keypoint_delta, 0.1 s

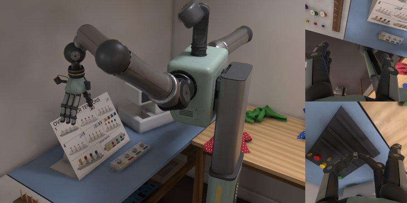R 396 931 2088, 0 100 1, 28 1 -96, 8, tips 0 -15 145, 23 90 139, 0 11 147, -23 89 139. L -269 618 1200, 0 100 0, 40 0 92, 126, tips 0 76 145, 23 -74 147, 0 -74 147, -23 -74 147. Base. Camera 1047, 1 43 90, 100 -2 0

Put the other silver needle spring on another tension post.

R460497454503500491498500507t500503499i500505496m500494498r500501500 L499500501 B500500500
